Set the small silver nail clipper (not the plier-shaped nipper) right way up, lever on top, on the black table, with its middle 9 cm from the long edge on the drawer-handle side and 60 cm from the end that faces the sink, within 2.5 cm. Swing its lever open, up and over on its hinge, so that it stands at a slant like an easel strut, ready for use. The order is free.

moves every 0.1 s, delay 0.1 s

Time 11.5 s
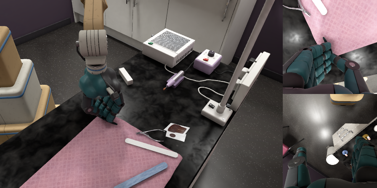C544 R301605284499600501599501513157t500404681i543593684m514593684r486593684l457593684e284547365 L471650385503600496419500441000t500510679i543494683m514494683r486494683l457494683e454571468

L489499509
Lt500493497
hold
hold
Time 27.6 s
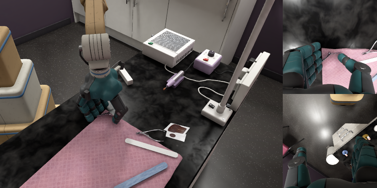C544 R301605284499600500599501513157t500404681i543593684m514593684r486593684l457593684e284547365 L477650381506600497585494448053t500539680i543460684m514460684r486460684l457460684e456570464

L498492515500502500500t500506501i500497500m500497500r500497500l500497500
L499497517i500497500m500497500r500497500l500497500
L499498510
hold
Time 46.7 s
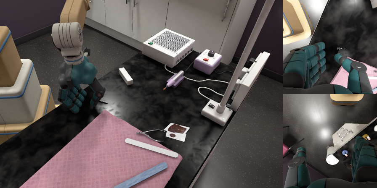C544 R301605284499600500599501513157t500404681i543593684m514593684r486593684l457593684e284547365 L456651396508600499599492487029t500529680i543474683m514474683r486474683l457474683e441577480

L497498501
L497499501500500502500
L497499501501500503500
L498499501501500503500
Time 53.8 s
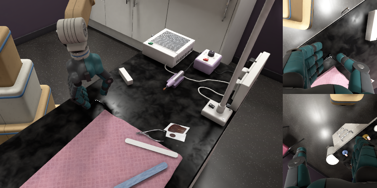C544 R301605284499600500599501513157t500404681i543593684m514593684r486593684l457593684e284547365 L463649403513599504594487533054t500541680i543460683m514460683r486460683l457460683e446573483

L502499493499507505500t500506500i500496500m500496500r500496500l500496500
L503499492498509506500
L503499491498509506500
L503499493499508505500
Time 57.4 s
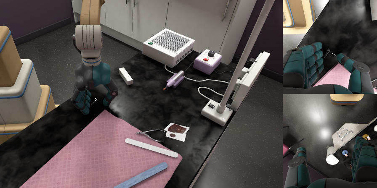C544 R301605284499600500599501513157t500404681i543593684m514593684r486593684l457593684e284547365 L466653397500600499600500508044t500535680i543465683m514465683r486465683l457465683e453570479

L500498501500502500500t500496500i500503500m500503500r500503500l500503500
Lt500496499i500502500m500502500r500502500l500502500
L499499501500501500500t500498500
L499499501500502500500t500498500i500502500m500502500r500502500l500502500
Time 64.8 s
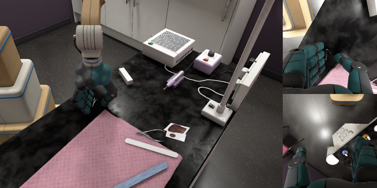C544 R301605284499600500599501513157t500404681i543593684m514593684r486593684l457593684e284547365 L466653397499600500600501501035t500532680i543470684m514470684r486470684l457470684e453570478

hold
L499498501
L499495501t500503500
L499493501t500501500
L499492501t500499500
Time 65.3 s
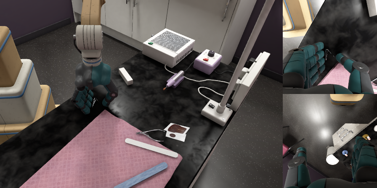C544 R301605284499600500599501513157t500404681i543593684m514593684r486593684l457593684e284547365 L466652397499600500600501501040t500535680i543470684m514470684r486470684l457470684e454569478

L499493501500498500500t500498500
L500495499500493500500
L502497498500488500500
L502498497500486500500
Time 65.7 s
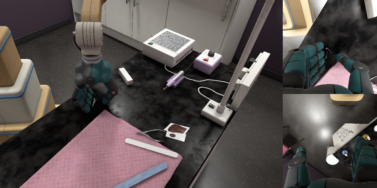C544 R301605284499600500599501513157t500404681i543593684m514593684r486593684l457593684e284547365 L466650397499600500600501508038t500534680i543470684m514470684r486470684l457470684e455569478

L502498497499486501500
L502498497499486501500
L502498498500486500500
L501498498500487500500
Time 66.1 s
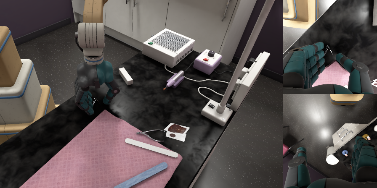C544 R301605284499600500599501513157t500404681i543593684m514593684r486593684l457593684e284547365 L468650396498600499596502529038t500534680i543470684m514470684r486470684l457470684e455568477

L501498499500491500500
hold
hold
hold
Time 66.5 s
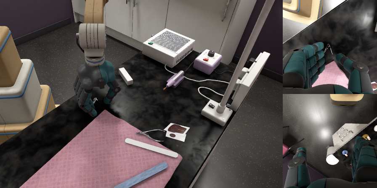C544 R301605284499600500599501513157t500404681i543593684m514593684r486593684l457593684e284547365 L468650395498600499592502540038t500534680i543470684m514470684r486470684l457470684e456568476

L500498501500501500500
L501498501500504500500
L502498500499506500500
L502499500499506500500
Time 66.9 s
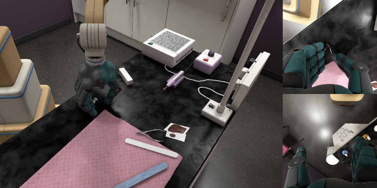C544 R301605284499600500599501513157t500404681i543593684m514593684r486593684l457593684e284547365 L469650395498600499594502535038t500534680i543470684m514470684r486470684l457470684e456568476

L502500500500504501500
L501500500
L500500501
L499500501
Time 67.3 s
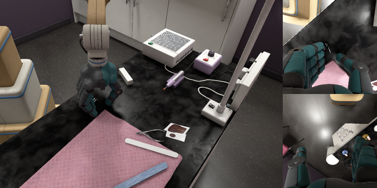C544 R301605284499600500599501513157t500404681i543593684m514593684r486593684l457593684e284547365 L470651395497600499595503531038t500534680i543470684m514470684r486470684l457470684e457567476

hold
L499499501
L499499501
L499500501
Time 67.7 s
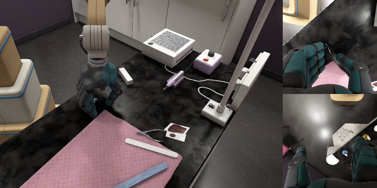C544 R301605284499600500599501513157t500404681i543593684m514593684r486593684l457593684e284547365 L470651395497600499595503532038t500534680i543470684m514470684r486470684l457470684e456568476

hold
L499498501
hold
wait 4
L499499500499500501500
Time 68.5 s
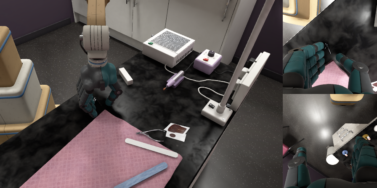C544 R301605284499600500599501513157t500404681i543593684m514593684r486593684l457593684e284547365 L470651395497600499595503532038t500534680i543470684m514470684r486470684l457470684e456568476

L498499501499500502500
L498499501499500502500
L498500501499500502500
L498500501499500502500
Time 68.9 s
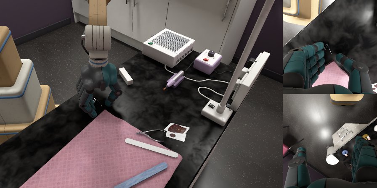C544 R301605284499600500599501513157t500404681i543593684m514593684r486593684l457593684e284547365 L469652394494600497595507531038t500534680i543470684m514470684r486470684l457470684e457567476

L498499502
L498499502
L498499501500500500500
L497499501
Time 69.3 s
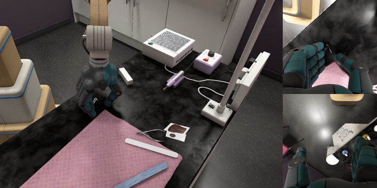C544 R301605284499600500599501513157t500404681i543593684m514593684r486593684l457593684e284547365 L469652395493600497595508531038t500534680i543470684m514470684r486470684l457470684e457567476

L497500500501500499500
L498500501501500497500
L498500501
L498500501500500498500
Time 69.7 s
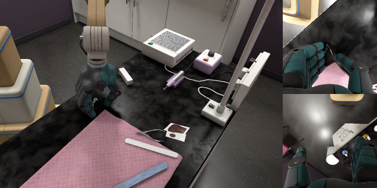C544 R301605284499600500599501513157t500404681i543593684m514593684r486593684l457593684e284547365 L468652395496600498595504531038t500534680i543470684m514470684r486470684l457470684e456568476

hold
hold
L498496501
L497494501
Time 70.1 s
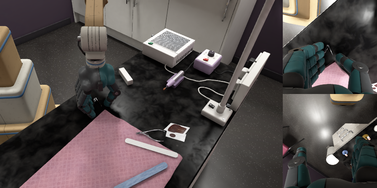C544 R301605284499600500599501513157t500404681i543593684m514593684r486593684l457593684e284547365 L468652395497600499595503531038t500534680i543470684m514470684r486470684l457470684e455569476

L498491501
L498489501500501500500
L497492499500507500500
L495496498500513500500
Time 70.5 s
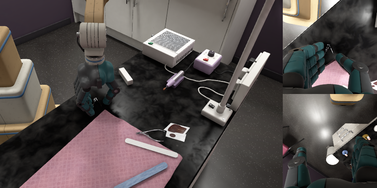C544 R301605284499600500599501513157t500404681i543593684m514593684r486593684l457593684e284547365 L467649395497600498596503527038t500534680i543470684m514470684r486470684l457470684e456568476

L493498497500517499500
L493498497500518499500
L493498498500518499500
L493498498500519499500
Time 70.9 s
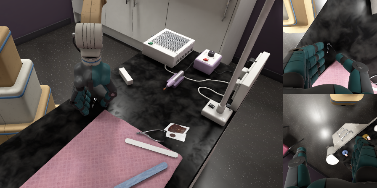C544 R301605284499600500599501513157t500404681i543593684m514593684r486593684l457593684e284547365 L465649393497600499600503501038t500534680i543470684m514470684r486470684l457470684e454570475

L493498498500519500500
L493498497500518500500
L494498497500518499500
L493498497500518499500
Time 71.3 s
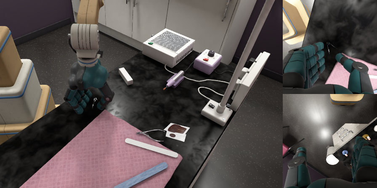C544 R301605284499600500599501513157t500404681i543593684m514593684r486593684l457593684e284547365 L462649392498600500596502473038t500534680i543470684m514470684r486470684l457470684e452572473

L493499498500518500500
L493499498500518500500
L494498498499518499500
L493498498499519499500
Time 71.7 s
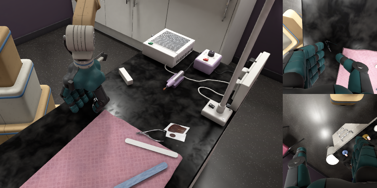C544 R301605284499600500599501513157t500404681i543593684m514593684r486593684l457593684e284547365 L460649390498600500585501448038t500534680i543470684m514470684r486470684l457470684e450573472

L493498498500519499500
L493498497500518499500
L494498497500518500500
L493499498500518500500
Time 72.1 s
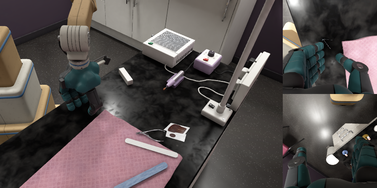C544 R301605284499600500599501513157t500404681i543593684m514593684r486593684l457593684e284547365 L457649389499600500567501426038t500534680i543470684m514470684r486470684l457470684e447575471

L494499498500517499500
L494498498500515499500
L496498499500510500500
hold
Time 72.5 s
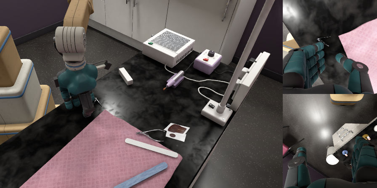C544 R301605284499600500599501513157t500404681i543593684m514593684r486593684l457593684e284547365 L455649388500600501550501414038t500534680i543470684m514470684r486470684l457470684e445576470

hold
L499498501
hold
L500499501
L502499501
L502499501
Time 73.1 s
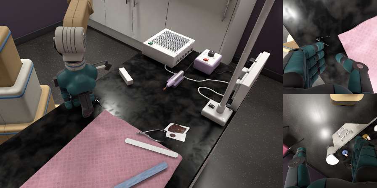C544 R301605284499600500599501513157t500404681i543593684m514593684r486593684l457593684e284547365 L455649388499600501549501413038t500534680i543470684m514470684r486470684l457470684e446576470

L500499501
L499500501
hold
L499499501
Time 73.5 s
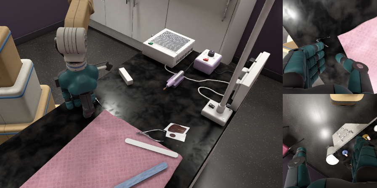C544 R301605284499600500599501513157t500404681i543593684m514593684r486593684l457593684e284547365 L456650388499600501549501413038t500534680i543470684m514470684r486470684l457470684e446576470

L499499501
hold
L499498501
hold
hold
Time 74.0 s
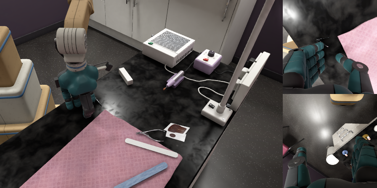C544 R301605284499600500599501513157t500404681i543593684m514593684r486593684l457593684e284547365 L456650388499600501549501413038t500534680i543470684m514470684r486470684l457470684e445576470

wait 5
L499499501
hold
L499498501
hold
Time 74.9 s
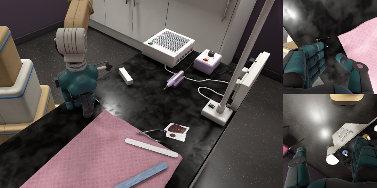C544 R301605284499600500599501513157t500404681i543593684m514593684r486593684l457593684e284547365 L456650388500600501549501413038t500534680i543470684m514470684r486470684l457470684e445576470

hold
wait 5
L499499501
hold
L498499500
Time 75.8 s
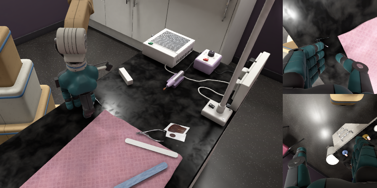C544 R301605284499600500599501513157t500404681i543593684m514593684r486593684l457593684e284547365 L456650388500600501549501413038t500534680i543470684m514470684r486470684l457470684e445576470

L497499500
L497500501
L497500501
hold
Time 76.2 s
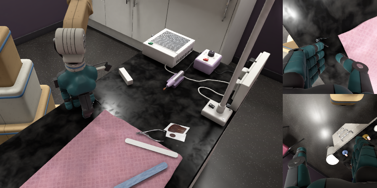C544 R301605284499600500599501513157t500404681i543593684m514593684r486593684l457593684e284547365 L455650388500600501549501413038t500534680i543470684m514470684r486470684l457470684e444577469

L498500501
L498500501
L497499501
L497499501
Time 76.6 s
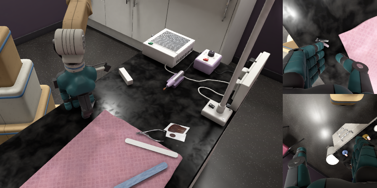C544 R301605284499600500599501513157t500404681i543593684m514593684r486593684l457593684e284547365 L454651388500600501549501413038t500534680i543470684m514470684r486470684l457470684e444577469

L498500501
L498500501
hold
hold
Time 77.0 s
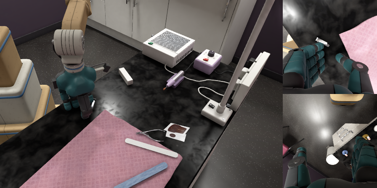C544 R301605284499600500599501513157t500404681i543593684m514593684r486593684l457593684e284547365 L454651388499600501549501413038t500534680i543470684m514470684r486470684l457470684e443578470

hold
hold
L498499501
L497499501
L496499501
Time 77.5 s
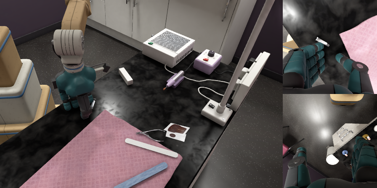C544 R301605284499600500599501513157t500404681i543593684m514593684r486593684l457593684e284547365 L453652388499600501549501413038t500534680i543470684m514470684r486470684l457470684e443578470

L497498501
L497498501
L496498501
L495498501
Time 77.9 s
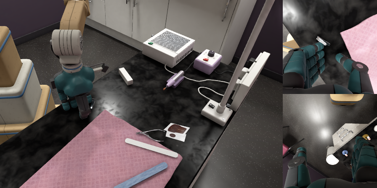C544 R301605284499600500599501513157t500404681i543593684m514593684r486593684l457593684e284547365 L452652388499600501549501413038t500534680i543470684m514470684r486470684l457470684e442578470

L494497501
L493496501
L492494501
L491492501
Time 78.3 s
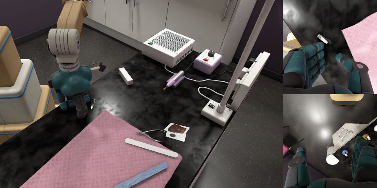C544 R301605284499600500599501513157t500404681i543593684m514593684r486593684l457593684e284547365 L450651388499600501549501413038t500534680i543470684m514470684r486470684l457470684e440579470

L493490501
L494487501
L496487501
L498489501
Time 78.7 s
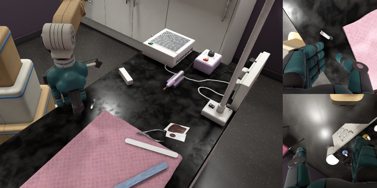C544 R301605284499600500599501513157t500404681i543593684m514593684r486593684l457593684e284547365 L447646388500600500549501413038t500534680i543470684m514470684r486470684l457470684e440579471

L499493501
hold
hold
L501496501500506500500
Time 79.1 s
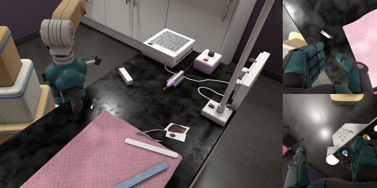C544 R301605284499600500599501513157t500404681i543593684m514593684r486593684l457593684e284547365 L447645388500600501549501413038t500534680i543470684m514470684r486470684l457470684e440579471

L503494501499513500500
L504494501499517500500
L504495502500518499500
L504496503500518499500
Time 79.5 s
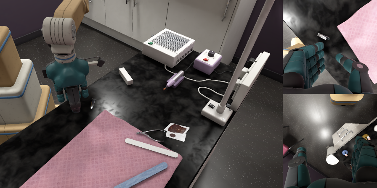C544 R301605284499600500599501513157t500404681i543593684m514593684r486593684l457593684e284547365 L449643388500600500528500404038t500534680i543470684m514470684r486470684l457470684e443578471

L504498502500517500500
L504499502500517500500
L504499502499515500500
L502499502499509500500
